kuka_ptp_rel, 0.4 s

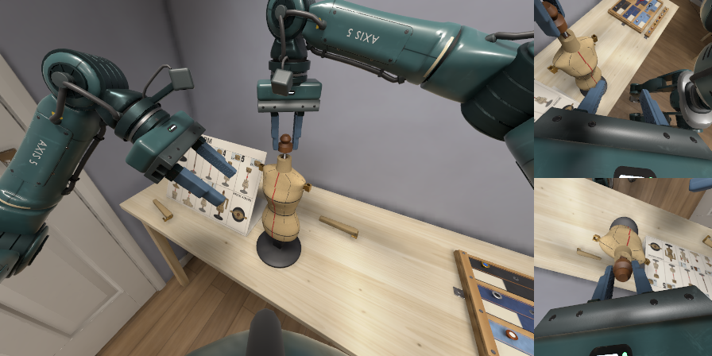R joints 113 15 -88 75 -71 104 -118, 481 -42 376, 0 -1 -100, -2 100 -1, 31. L joints 65 38 -33 119 -72 93 -19, 358 72 365, -7 -70 -71, -99 12 -1, 61. Torso joints 396. Base. Camera 116 -1 558, 80 0 -60, -1 -100 0

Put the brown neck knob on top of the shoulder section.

R: PTP_REL {A1 -0.60, A2 0.79, A3 -0.11, A4 2.03, A5 -0.20, A6 -0.76, A7 1.05}
R: GRIP(23.6)
L: PTP_REL {A1 -0.01, A2 -0.01, A3 -0.02, A4 -0.07, A5 -0.01, A6 0.01, A7 -0.06}
